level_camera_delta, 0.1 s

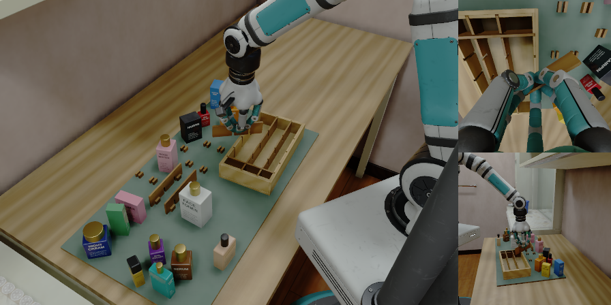R 29 664 805, -2 100 5, -13 -6 99, 11, tips 0 -9 147, 10 -3 147, 9 13 147, -8 14 147, -9 -2 148. Base. Camera 1545, 1 69 73, 100 -1 0

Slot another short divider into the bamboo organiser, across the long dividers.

R532497498499534498489t500505498i495503497m498495498r502494498l506503496 B500500500
